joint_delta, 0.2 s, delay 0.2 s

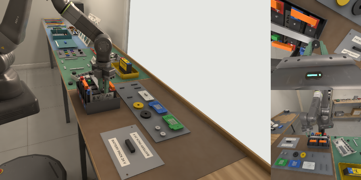R joints 33 38 92 0 50 135, 423 -309 975, 0 0 -100, 22 -98 0, 27. Torso joints 519. Base. Camera -27 -1010 1433, 60 64 -48, 75 -66 8

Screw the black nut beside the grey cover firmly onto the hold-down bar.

R500499502497496816473 B500500500
